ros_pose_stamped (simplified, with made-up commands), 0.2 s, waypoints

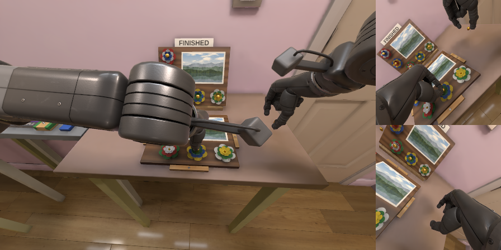R 522 -201 938, 0 0 -100, 100 3 0, 23, tips 15 21 125, 15 73 126, 7 44 74, -10 40 66, -22 39 59. L 456 -4 898, 4 -2 -100, -97 25 -5, 0, tips 15 -41 124, 17 -52 125, 6 -44 67, -10 -42 59, -21 -41 54. Base. Head 3 26. Camera 237 4 1171, 73 5 -68, 5 -100 -2
right_pose: {position: {x: 0.5218, y: -0.2014, z: 0.9384}, orientation: {x: 0.698, y: 0.716, z: 0.000, w: 0.000}}
right_gripper: {position: 0.0231}
right_thumb: {thumb_x: 0.0152, thumb_y: 0.0206, thumb_z: 0.1248}
right_index: {index_x: 0.0151, index_y: 0.0735, index_z: 0.1256}
right_middle: {middle_x: 0.0067, middle_y: 0.0440, middle_z: 0.0739}
right_ring: {ring_x: -0.0096, ring_y: 0.0404, ring_z: 0.0657}
right_little: {little_x: -0.0217, little_y: 0.0387, little_z: 0.0592}
left_pose: {position: {x: 0.4559, y: -0.0042, z: 0.8979}, orientation: {x: -0.611, y: 0.792, z: -0.020, w: 0.012}}
left_gripper: {position: 0.0000}
left_thumb: {thumb_x: 0.0147, thumb_y: -0.0410, thumb_z: 0.1236}
left_index: {index_x: 0.0172, index_y: -0.0516, index_z: 0.1254}
left_middle: {middle_x: 0.0061, middle_y: -0.0444, middle_z: 0.0671}
left_ring: {ring_x: -0.0097, ring_y: -0.0417, ring_z: 0.0593}
left_little: {little_x: -0.0213, little_y: -0.0407, little_z: 0.0537}
base: {forward: 0.0000, left: 0.0000, turn_left: 0.000}
head: {pan: 0.051, tilt: 0.449}

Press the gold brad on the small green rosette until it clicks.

right_pose: {position: {x: 0.5219, y: -0.2013, z: 0.9384}, orientation: {x: 0.698, y: 0.716, z: 0.000, w: 0.000}}
right_gripper: {position: 0.0230}
right_thumb: {thumb_x: 0.0154, thumb_y: 0.0211, thumb_z: 0.1248}
right_index: {index_x: 0.0151, index_y: 0.0736, index_z: 0.1255}
right_ring: {ring_x: -0.0097, ring_y: 0.0398, ring_z: 0.0654}
right_little: {little_x: -0.0215, little_y: 0.0387, little_z: 0.0592}
left_pose: {position: {x: 0.4554, y: -0.0039, z: 0.8902}, orientation: {x: -0.610, y: 0.792, z: -0.017, w: 0.012}}
left_thumb: {thumb_x: 0.0157, thumb_y: -0.0489, thumb_z: 0.1218}
left_index: {index_x: 0.0182, index_y: -0.0436, index_z: 0.1225}
left_middle: {middle_x: 0.0061, middle_y: -0.0440, middle_z: 0.0649}
left_ring: {ring_x: -0.0097, ring_y: -0.0424, ring_z: 0.0578}
left_little: {little_x: -0.0210, little_y: -0.0406, little_z: 0.0536}
base: {forward: 0.0001, left: 0.0000, turn_left: 0.000}
head: {pan: 0.053, tilt: 0.449}
